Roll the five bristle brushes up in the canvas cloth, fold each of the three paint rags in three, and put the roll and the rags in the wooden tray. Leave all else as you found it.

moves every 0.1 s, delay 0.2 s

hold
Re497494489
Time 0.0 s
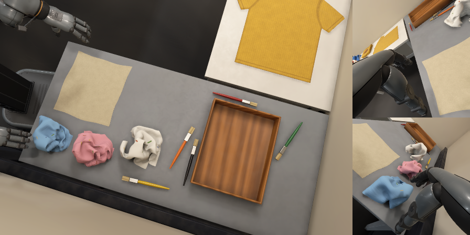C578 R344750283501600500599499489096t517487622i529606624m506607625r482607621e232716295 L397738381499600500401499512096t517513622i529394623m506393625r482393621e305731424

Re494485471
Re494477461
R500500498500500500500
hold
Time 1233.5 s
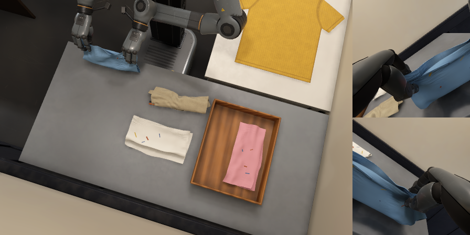C578 R406760381495591460473460412000t517537624i524553626m506554625r487548621e347676450 L449761368481591464528540587001t517470622i524452624m506452625r487452621e552715383

hold
R500500500
hold
hold
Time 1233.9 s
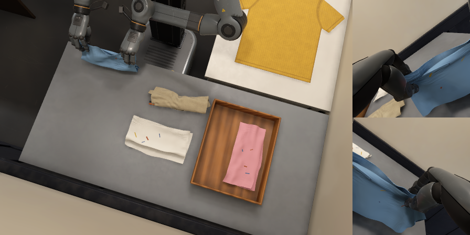C578 R406757380495593462473463411000t517537624i524553626m506554625r487548621e346673451 L449758366482593467528537588001t517470623i524452624m506452625r487452621e552713381

hold
hold
hold
hold
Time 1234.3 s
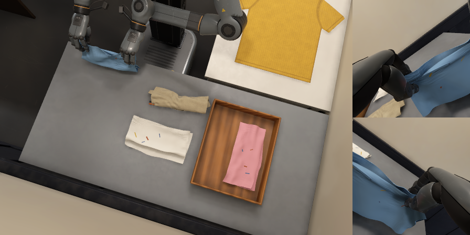C578 R406757379495593462473463411000t517537624i524553626m506554625r487548621e346674451 L449758366482593467528537588001t517470623i524452624m506452625r487452621e552713381

hold
hold
hold
hold
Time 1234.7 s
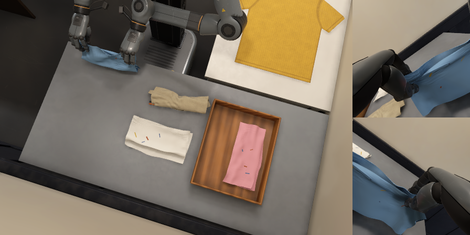C578 R406757379495593462473463411000t517537624i524553626m506554625r487548621e346674451 L449758366482593467528537588001t517470623i524452624m506452625r487452621e552713381

hold
hold
hold
hold
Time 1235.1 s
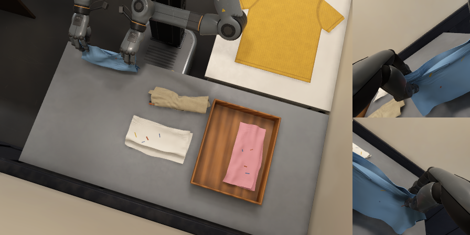C578 R406757379495593462473463411000t517537624i524553626m506554625r487548621e346674451 L449758366482593467528537588001t517470623i524452624m506452625r487452621e552713381

R499496496 L500497497500499500500
R499491491500499499500 L500492492
R498485483501498499500e499487496 L499485486501498500500
R497481477502497500500e498482494 L499481482502497499500
R497478473502497500500e499483494 L499478479502496499500
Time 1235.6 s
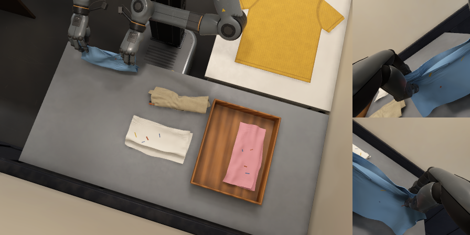C578 R405755378496593462473463411000t517537624i524553626m506554625r487548621e346672451 L449756364482592466527538589001t517470623i524452624m506452625r487452621e552713381

R497477471501496500500e499483495 L499478478501496500500
R498480470501495500500 L500480478501495500500
R499484468501494499500 L502483479501493500500
R500487468500492499500 L503488480500492500500
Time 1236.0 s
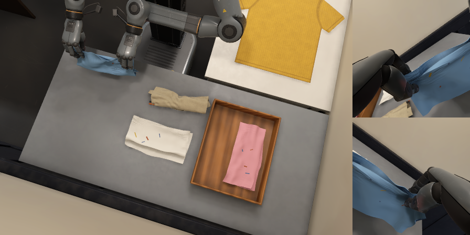C578 R405748368498593465476465409000t517537624i524553626m506554625r487548621e345665448 L448748357485593468523535591001t517470623i524452624m506452625r487452621e551711377

R500490469499492500500 L503491481499492500500e494497494
R500494476500494500500 L502494486500494500500
R500496485500496500500 L502496491500496500500
R500497493
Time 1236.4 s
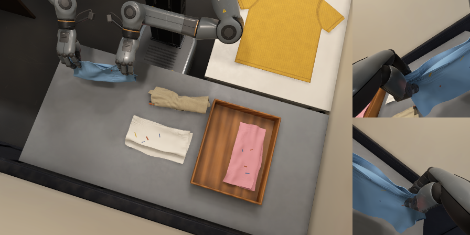C578 R405741353502594465487466407000t517537624i524553626m506554625r487548621e346662444 L449741347488594467512534593001t517470623i524452624m506452625r487452621e548709375

hold
R500500501
L500500500
hold
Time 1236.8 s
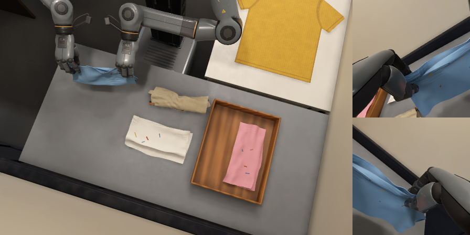C578 R405740348504594466491466406000t517537624i524553626m506554625r487548621e346661442 L450740344490594467509534594001t517470623i524452624m506452625r487452621e548709374

hold
B504500500
B515500500
B529500500
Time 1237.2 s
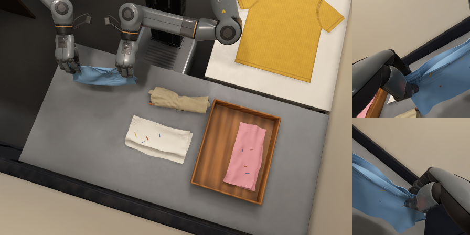C578 R405740349504594465491466406000t517537624i524553626m506554625r487548621e346661442 L450741344490594467509534594001t517470623i524452624m506452625r487452621e547709374

B543500500
B552500500
B556500500
B555500500
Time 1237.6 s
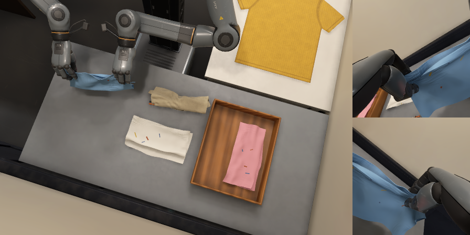C578 R402739339503594465491465407000t517537624i524553626m506554625r487548621e343661431 L447740335489593466509535593001t517470623i524452624m506452625r487452621e544709363

B550500500
B539500500
B526500500
B511500500
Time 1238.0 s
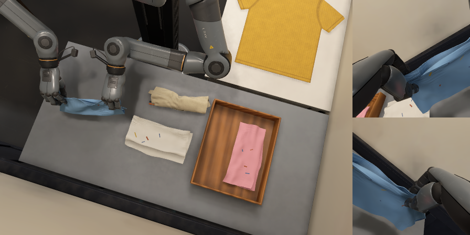C578 R394740315504594466491466406000t517537624i524553626m506554625r487548621e335661408 L439741310490594467509534594001t517470623i524452624m506452625r487452621e536709341

B502500504
B500500512
B502500523
R501501497 L501501497 B504500533
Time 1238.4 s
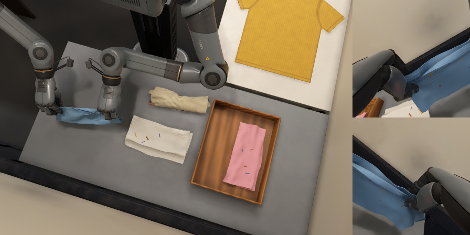C578 R392740308504594466491466406000t517537624i524553626m506554625r487548621e333661401 L437741304490594467509534594001t517470623i524452624m506452625r487452621e534709334

B505500541
R501501497500499500500 B506500548
L502499502 B507500554
B507500561
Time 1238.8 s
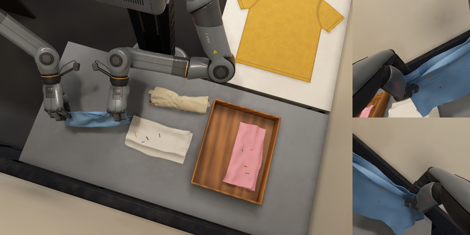C578 R402740301507594466499466406000t517537624i524553626m506554625r487548621e335661388 L447741301493594466500534594001t517470623i524452624m506452625r487452621e542709340

L501500501 B508501567
B509501572
B510501576
R501500499 Lt503476492 B510501578
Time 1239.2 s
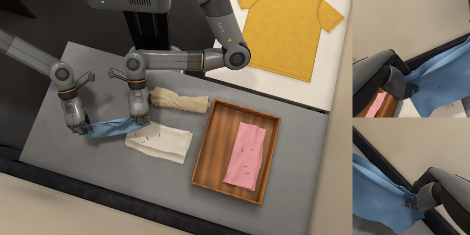C578 R424740289513594467517465408000t516537624i524553626m506554625r487548621e342661363 L468740297499594465483534592001t517470623i524452624m506452625r487452621e554709352

L501499501500499500500 B510501581
B510501582
B510501581
B510501580
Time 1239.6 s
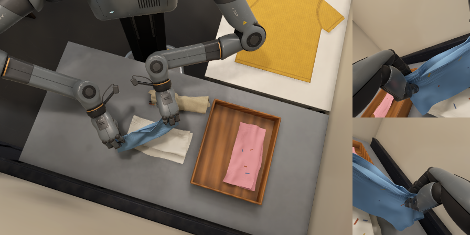C578 R451740279520594471536466413000t516537624i524553626m506554625r487548621e358661331 L493741297506594466465534587001t516470623i524452624m506452625r487452621e567709371

B510501578
B509501574
B509501570
B508501566
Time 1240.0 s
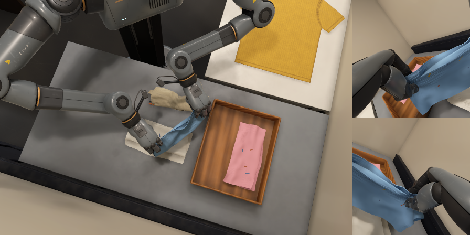C578 R489740277527594478558466426000t516538624i524553626m506554625r487548621e382661304 L525740305516594469442534574001t516470623i524452624m506451625r487452621e575709393

B507501560
B506501552
B506501545
R498499500 B505501537
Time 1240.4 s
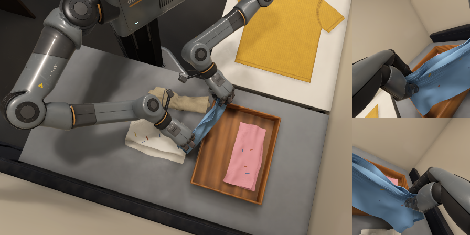C578 R517740282531594483572466439000t516538624i524553626m506554625r487548621e407661287 L546740316521594473428534560001t516470623i524452624m506451625r487452621e577709413

B504501529
L499500500 B502500520
L499500499500501500500 B501500511
R498500499
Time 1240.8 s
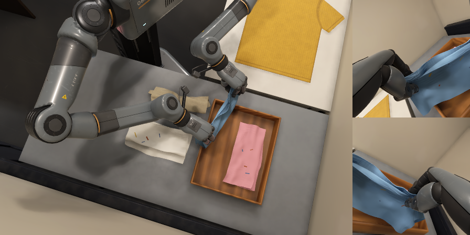C578 R533740287532594487579466449000t516538624i524553626m506554625r487548621e423661279 L558740325525594475421534551001t516470623i524452624m506451625r487452621e577709425

R498500499 L499499500
hold
hold
hold
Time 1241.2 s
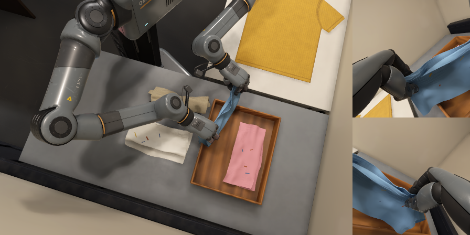C578 R535740288533594488580466450000t516538624i524553626m506554625r487548621e425661278 L559740326525594476421534550001t516470623i524452624m506451625r487452621e577709427

hold
hold
hold
hold
